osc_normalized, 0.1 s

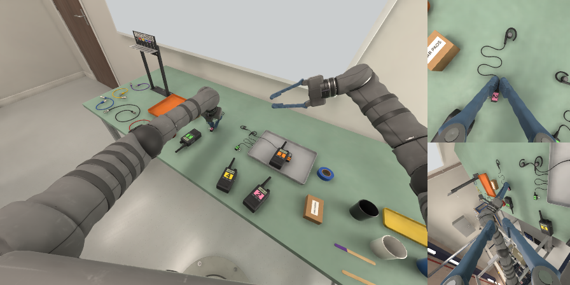R 671 -168 262, 15 88 -46, -45 -35 -82, 19. L 778 85 16, 37 -6 -93, -18 -98 -1, 3. Camera 98 9 625, 67 8 -74, 11 -99 0

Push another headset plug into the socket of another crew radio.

[-0.007, 0.005, -0.006, 0.000, 0.000, 0.000, 0.70, -0.040, -0.037, 0.091, -0.029, 0.012, 0.001, 1.00]
